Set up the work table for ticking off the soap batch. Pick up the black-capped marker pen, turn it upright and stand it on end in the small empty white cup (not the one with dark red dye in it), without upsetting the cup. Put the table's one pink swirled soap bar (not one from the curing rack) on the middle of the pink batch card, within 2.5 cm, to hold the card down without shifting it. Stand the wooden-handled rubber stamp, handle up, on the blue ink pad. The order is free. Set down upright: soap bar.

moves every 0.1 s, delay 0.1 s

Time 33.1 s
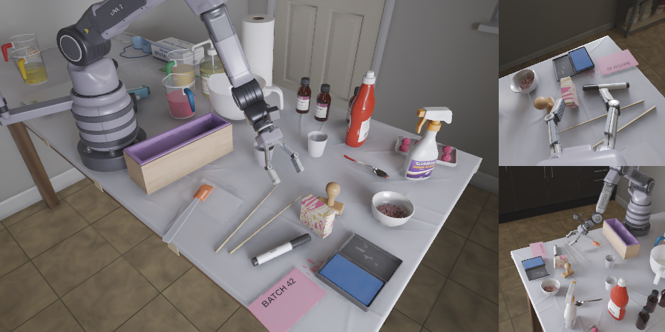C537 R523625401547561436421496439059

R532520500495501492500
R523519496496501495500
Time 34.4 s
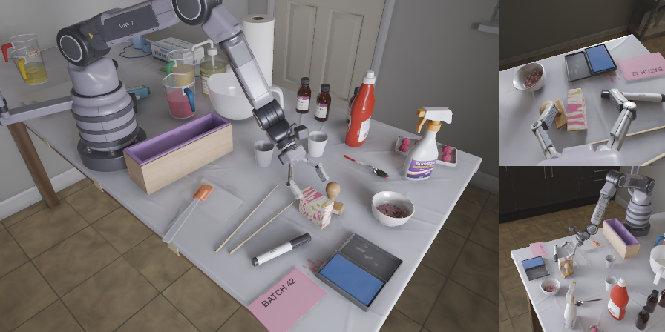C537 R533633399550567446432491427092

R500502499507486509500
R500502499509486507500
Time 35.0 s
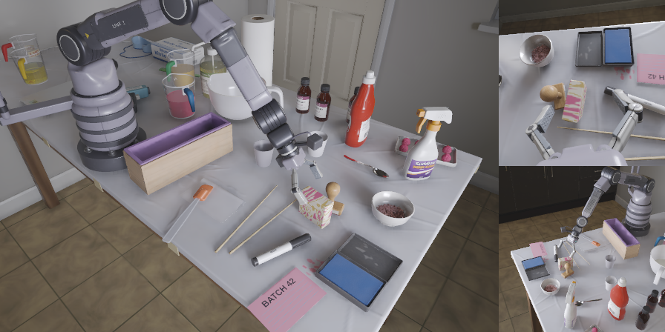C537 R533635399552581474455499411092

R500502500508484500500
R500502500506482499500
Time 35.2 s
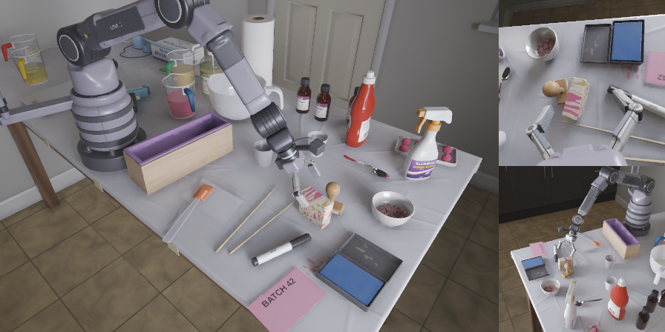C537 R533635399553584488468508406092

R500501499504482497500
R499502499503483496500
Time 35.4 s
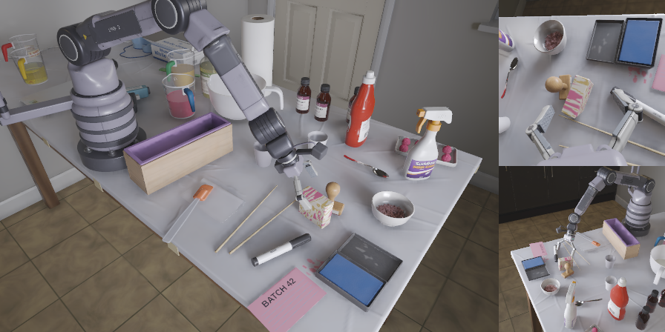C537 R533635399555583499481512403092

R499502499503483496500
R500501499503483495500
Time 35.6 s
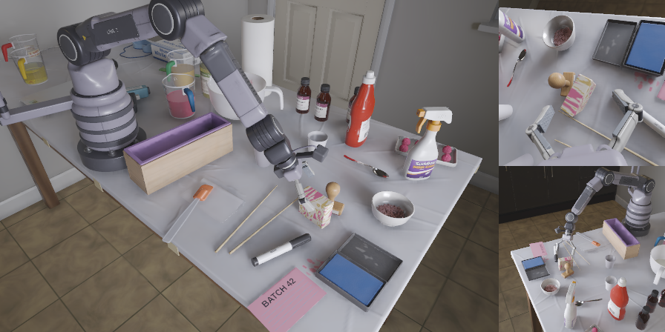C537 R533636399557582506491514401092

R500502500503483493500
R500502499503483492500
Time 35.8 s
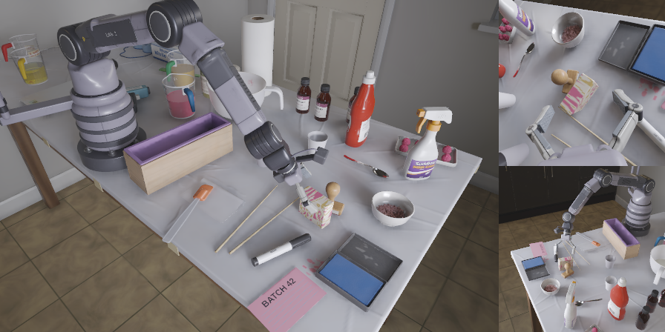C537 R533636399559579517507516402092

R500502499502483492500
R499501499501484491500
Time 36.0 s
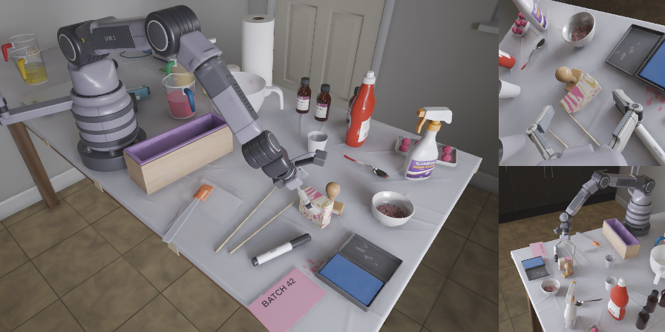C537 R533637398561575527521517404092

R500501500501485490500
R500502499501486489500
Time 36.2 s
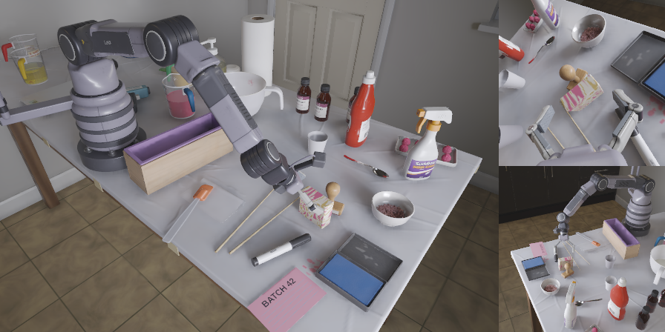C537 R533637398562572533531516406092

R500502499500486488500
R499502500499486488500
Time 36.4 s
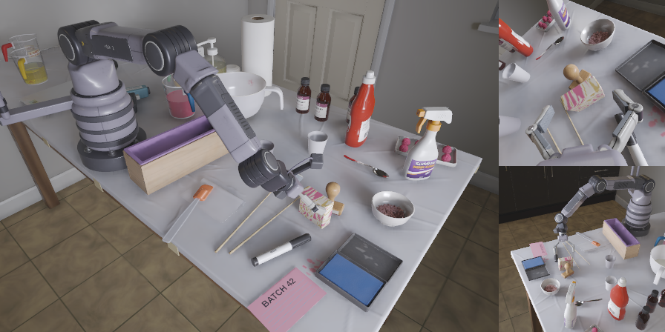C537 R533637398564565541544513411092

R499503500499487488500
R500503499499487487500
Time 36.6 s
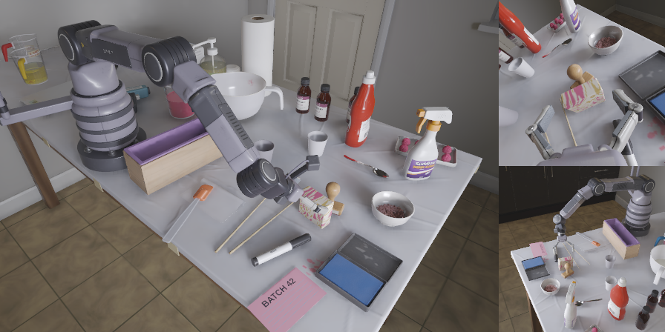C537 R532638398565560548554508416092

R500503499499490490500
hold
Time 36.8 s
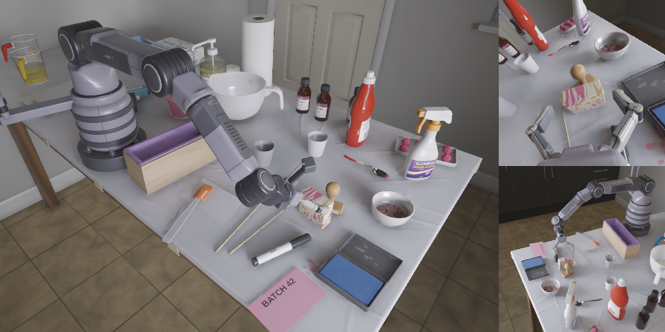C537 R532638398565555552561503421092

hold
hold
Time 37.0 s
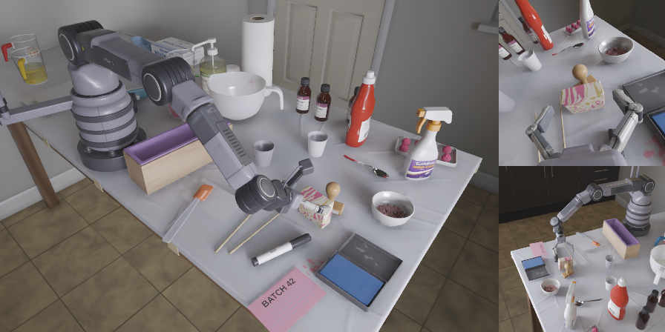C537 R532639398565553554564500423092

R505507504
R509513509
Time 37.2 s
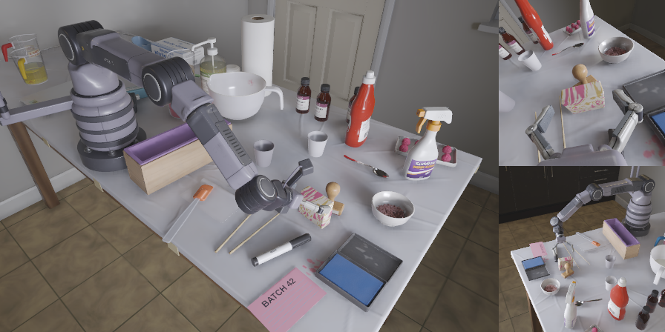C537 R532639398565553554564500423092

R509516510
R509514508
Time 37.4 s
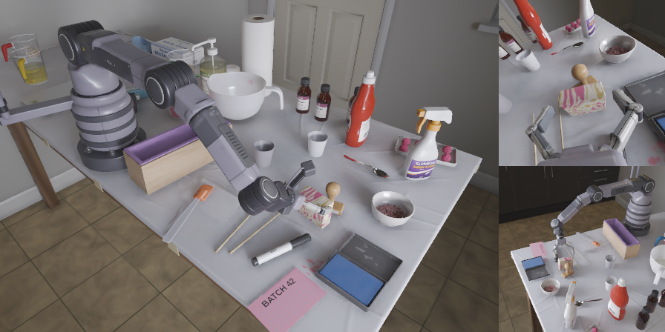C537 R535642400565553554564500423092

R507512507
R505509505499500500460
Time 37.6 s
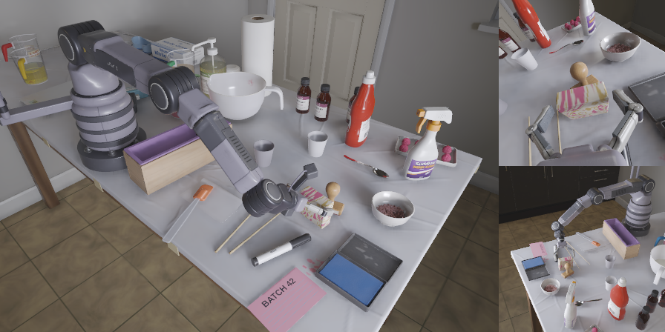C537 R537645402565553554564500423092

R503505502499500500460
R502502501500500500460
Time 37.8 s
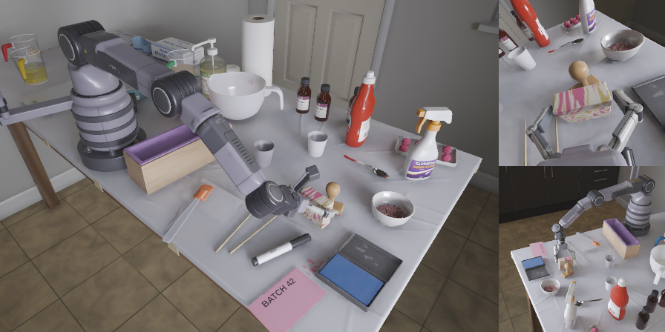C537 R537647403565553554564500423092

R501501500500500500460
R500500500500500500460
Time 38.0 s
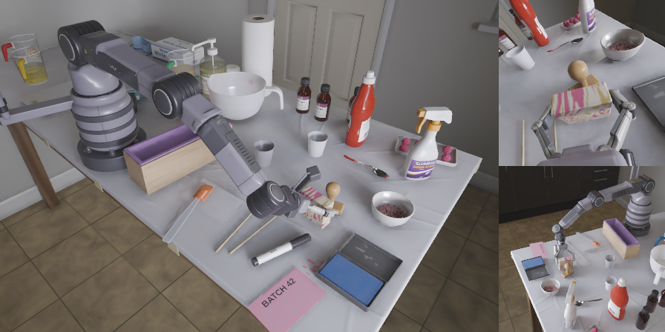C537 R538647403565553554564500423079

R500500500500500500490
R500500500500500500490
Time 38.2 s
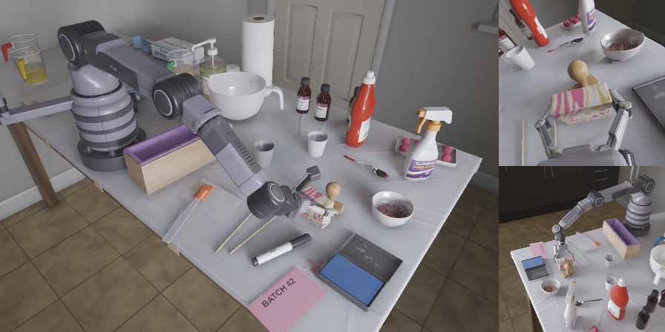C537 R538647403565553554564500423078

R500500500500500500490
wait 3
R499488498
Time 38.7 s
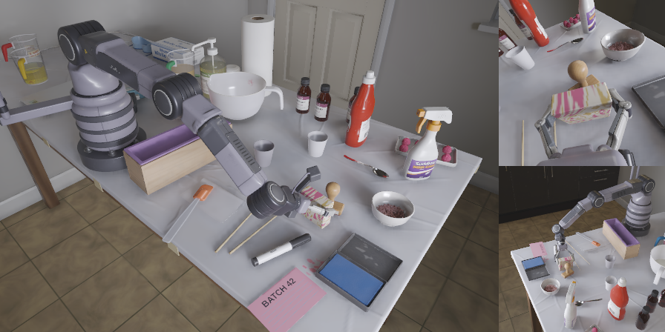C537 R538647403565553554564500423078

R497477493500502500500
R493474480500508500500
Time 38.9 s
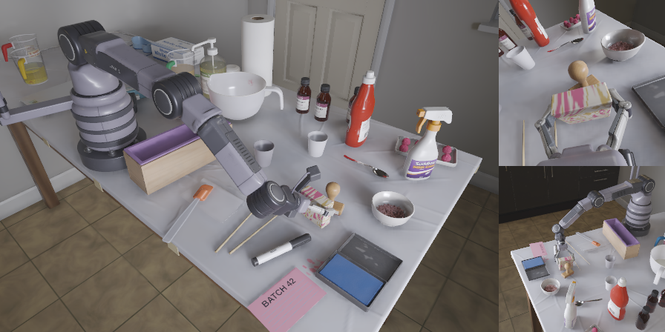C537 R537644402565553554564500423078

R488478467500513500500
R485484460500517500500
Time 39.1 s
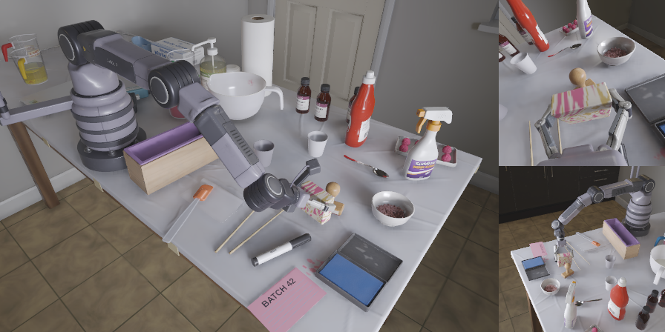C537 R536640399568553550560500420078

R484491458500519500500
R484496457500519500500
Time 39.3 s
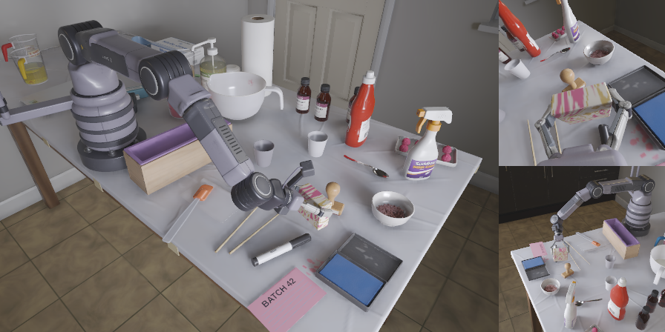C537 R532636388575553539546500411078

R484497457500519500500
R484499457500519500500
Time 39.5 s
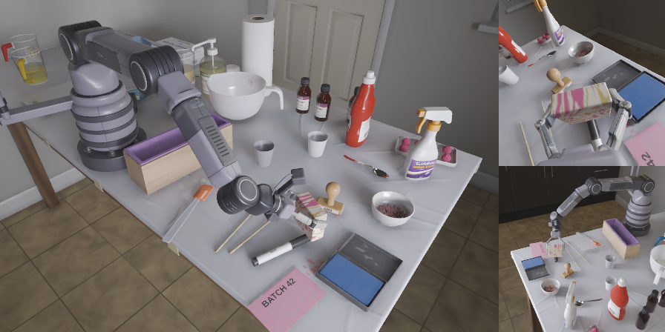C537 R529635379580553528533500406078

R484501456500519500500
R484502457500520500500
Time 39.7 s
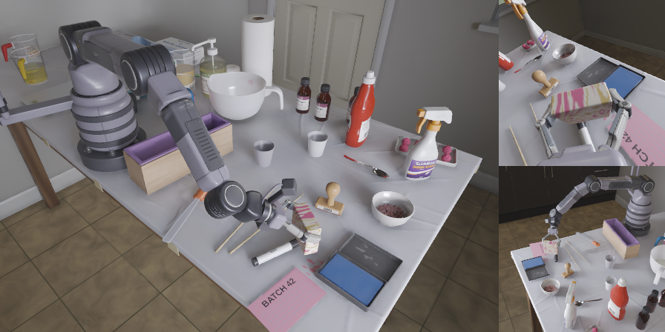C537 R525635369583553517519500402078

R484504458499520500500
R485507460499518501500
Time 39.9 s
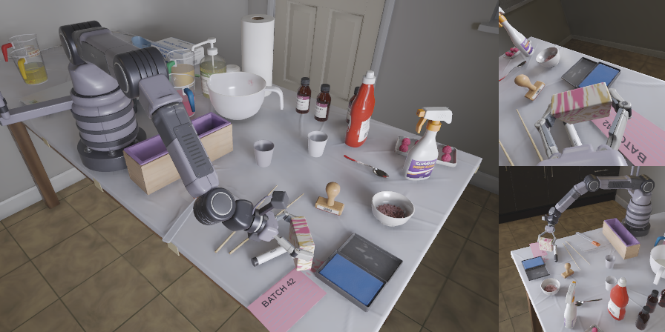C537 R522635362585553507508500400078

R487511464500515501500
R491516474500510500500
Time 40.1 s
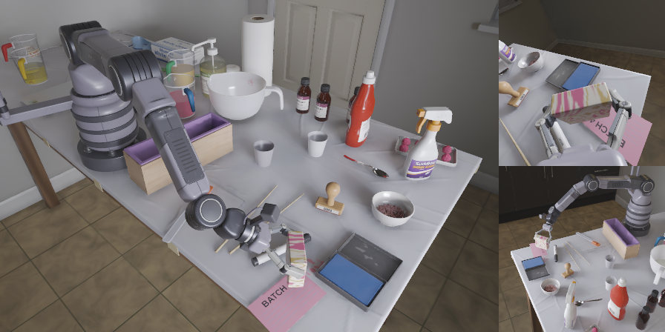C537 R519637353584553495494499400078

R495519485500506499500
R498514494
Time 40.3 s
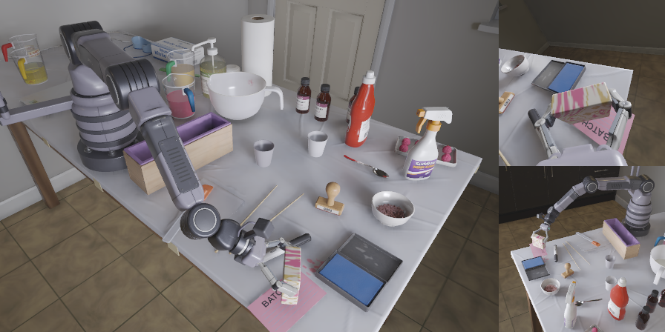C537 R517640347584553488486500401078

hold
hold
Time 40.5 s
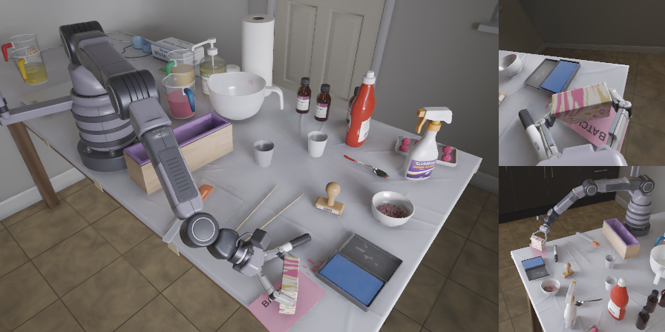C537 R516644346584553486484500401078

hold
R500504500
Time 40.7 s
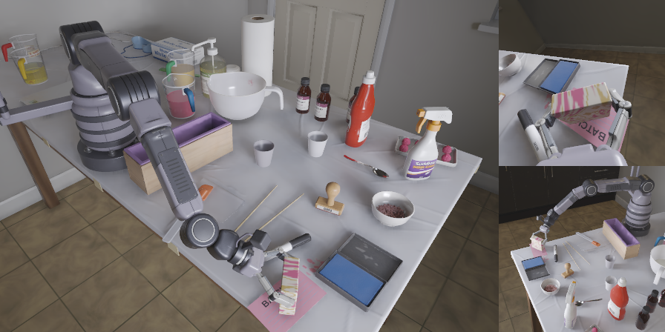C537 R516644346584553486484500401078

R500509500500499501500
R500508500
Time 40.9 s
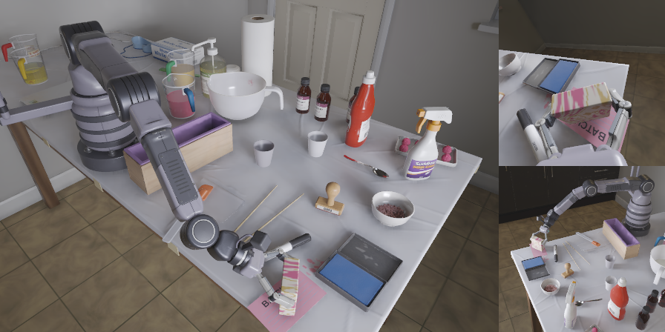C537 R516646346583553487484500401078

R500503499500500500514
hold
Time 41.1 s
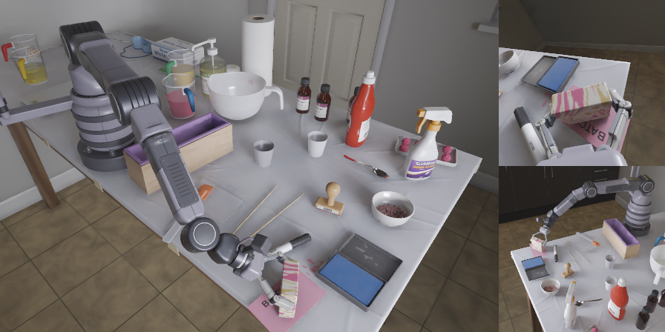C537 R516646346583554487485500401078

hold
hold
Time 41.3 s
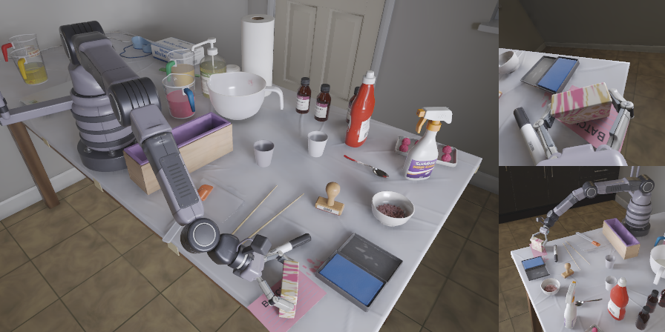C537 R516646345584553487484500401088

hold
hold
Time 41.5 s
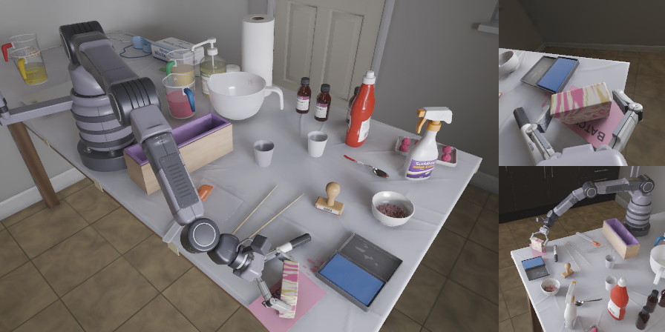C537 R516646345584553487484500401092

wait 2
R492493502
R484485505
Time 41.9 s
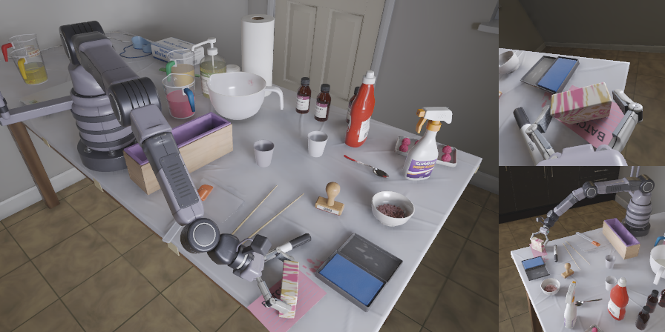C537 R516646346583553487484500401092

R483480514
R490479526500499499472
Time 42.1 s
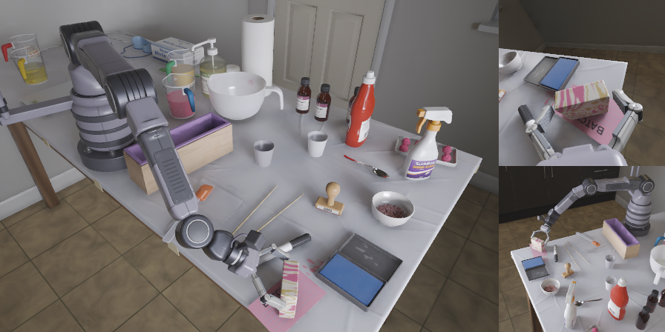C537 R512642347584553486484500401092

R503483537499499498500
R515489544499499498500
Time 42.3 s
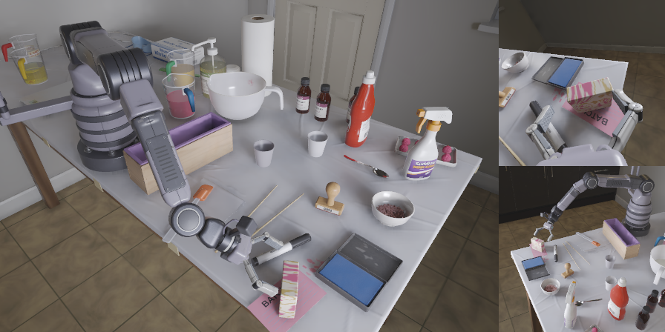C537 R510639352584553487484500401092

R521493546500499498500
R522494546500498497500
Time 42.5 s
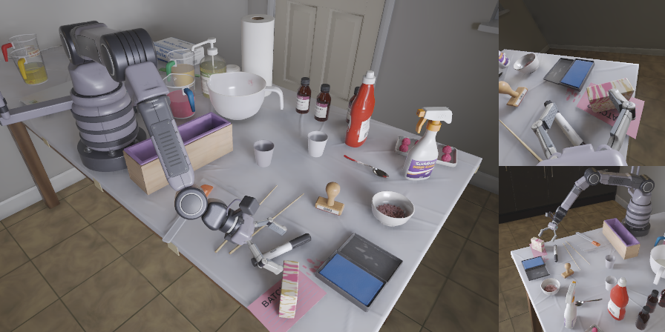C537 R515636363585551487485499401076

R523494546500498497500
R523494546500499497500
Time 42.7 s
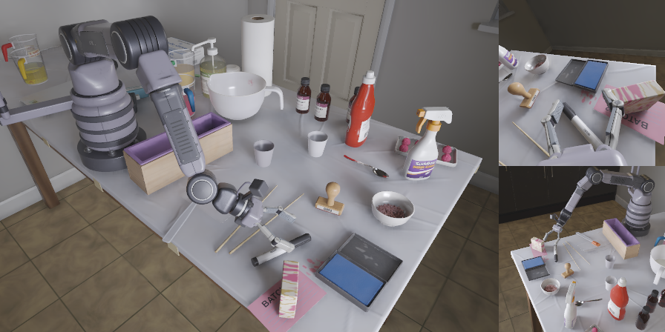C537 R519634373586549488486500401064

R523494546500499497500
R523495546500499497500
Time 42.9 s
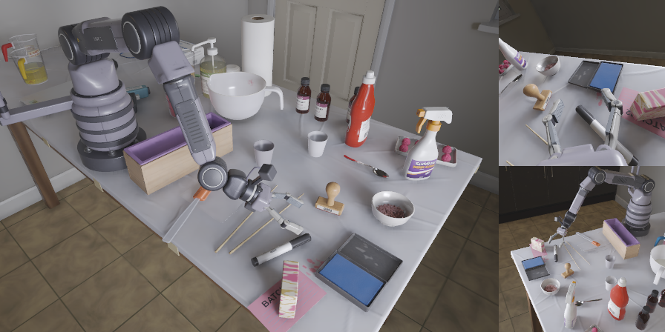C537 R524633383588547488487500401064

R523496544500499498500
R522497542500499498500
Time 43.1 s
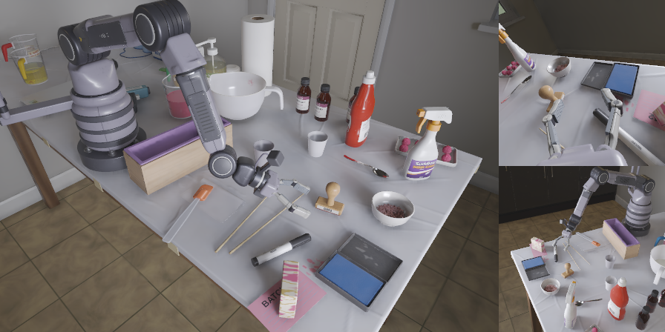C537 R528632391588545489487500401064

R521499537500499498500
R520502531500499498500
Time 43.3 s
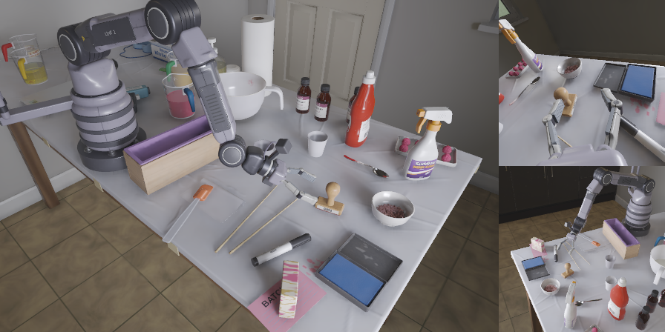C537 R534631402589544489488500401064

R518507522
R515510514
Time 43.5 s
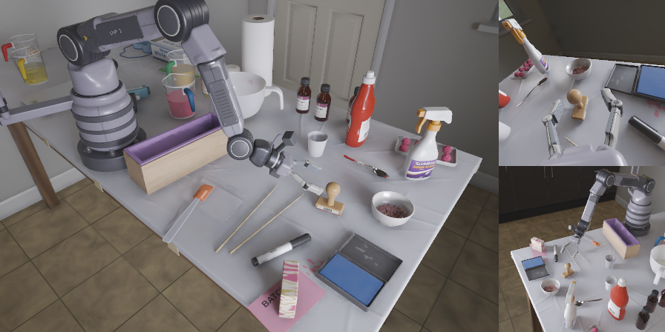C537 R539632408590543490489500401064

R509507506
hold
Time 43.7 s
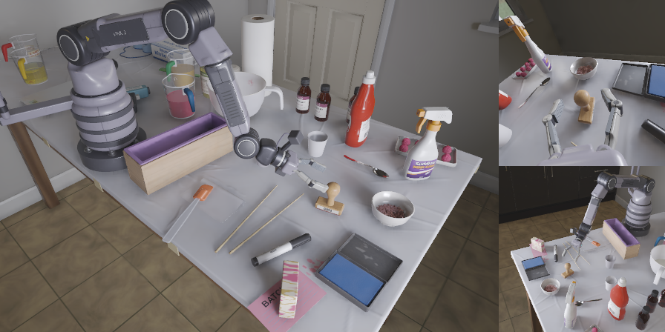C537 R541634410590543490489500401064

R500500500
hold
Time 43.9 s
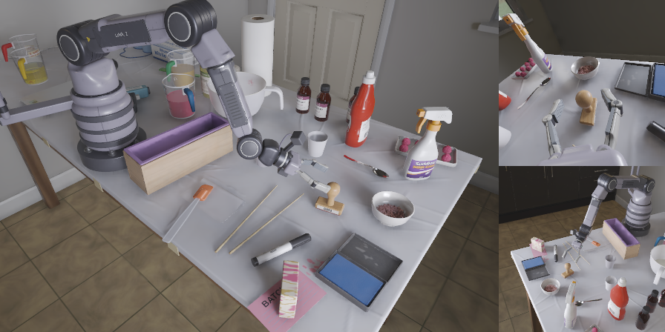C537 R542635411590543490489500401064

R501501500
R506507499
R511514498
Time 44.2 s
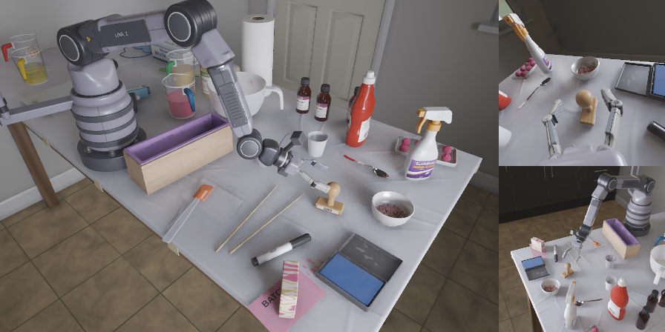C537 R542635411590543490489500401064

R513517498
R512516499499500499500
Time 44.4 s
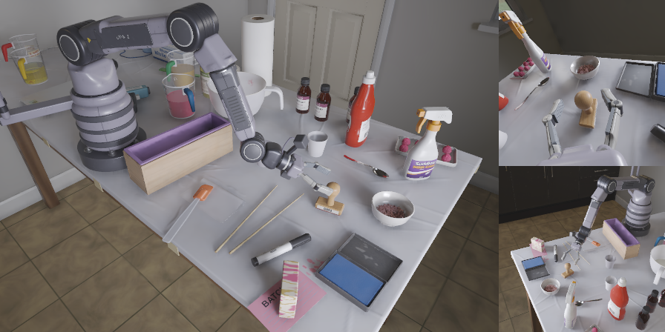C537 R545639410590543490489500401064

R509512499
R506509499500500500500
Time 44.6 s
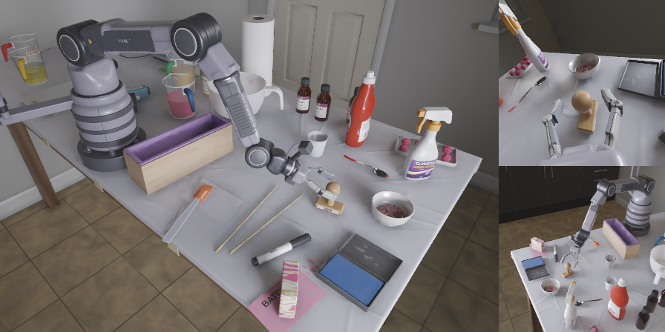C537 R547641410590542490489500401064

R504505500
hold
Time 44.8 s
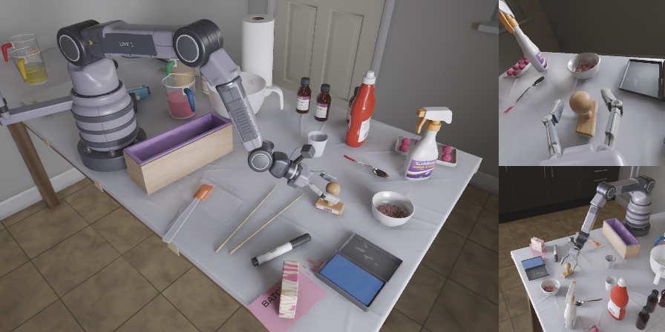C537 R548643410590542490489500401064

hold
R500500500500500500460
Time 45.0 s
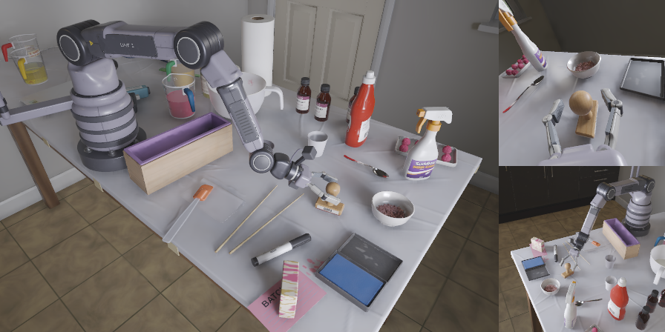C537 R549644410590542490489500401064

R500500500500500500460
R500500499500500500460
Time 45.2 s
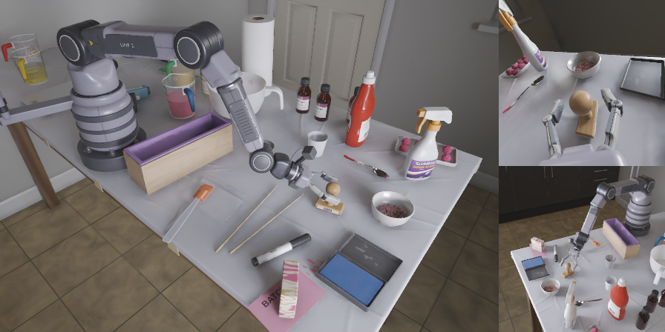C537 R549644410590542490489500401062

R500500499500500500460
R500501500500500500460
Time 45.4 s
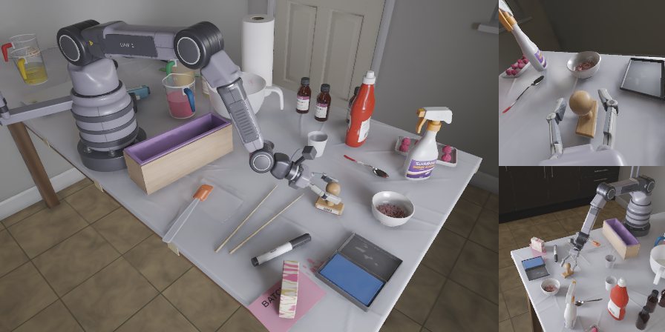C537 R549644410590542490489500401052

R500500500500500500460
R500500500500500500466
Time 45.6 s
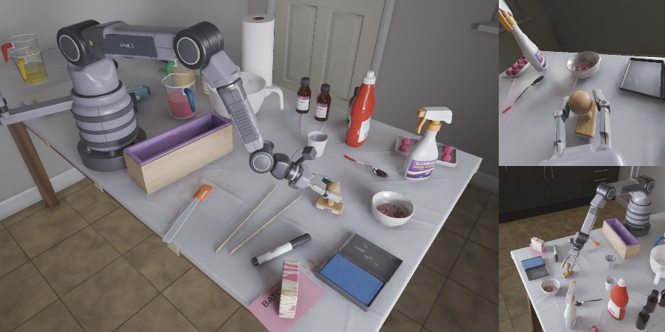C537 R549644410590542490489500401034

hold
hold
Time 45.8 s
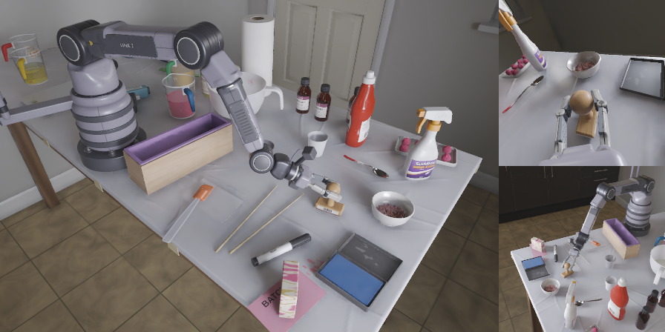C537 R549644410590542490489500401033

hold
R500490497
